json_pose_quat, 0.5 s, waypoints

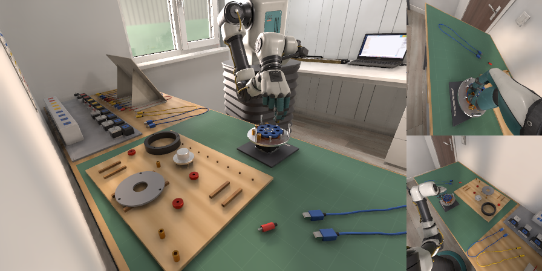R 490 -261 108, 0 0 -100, 93 -36 0, 2, tips 16 38 124, 24 52 125, 7 56 125, -10 43 56, -22 41 51. Base. Camera 983 -661 387, -84 26 -48, 34 94 -9
{"arm": {"position": [0.490, -0.261, 0.108], "rotation": [0.001, 0.824, 0.567, -0.001], "gripper": 0.002, "thumb": [0.016, 0.038, 0.124], "index": [0.024, 0.052, 0.125], "middle": [0.007, 0.056, 0.125], "ring": [-0.010, 0.043, 0.056], "little": [-0.022, 0.041, 0.051]}, "base": [0.000, 0.000, 0.000]}

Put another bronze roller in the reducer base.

{"arm": {"position": [0.490, -0.260, 0.104], "rotation": [0.001, 0.824, 0.567, 0.000], "gripper": 0.000, "thumb": [0.016, 0.045, 0.122], "index": [0.023, 0.049, 0.124], "middle": [0.006, 0.052, 0.123], "little": [-0.021, 0.041, 0.051]}}
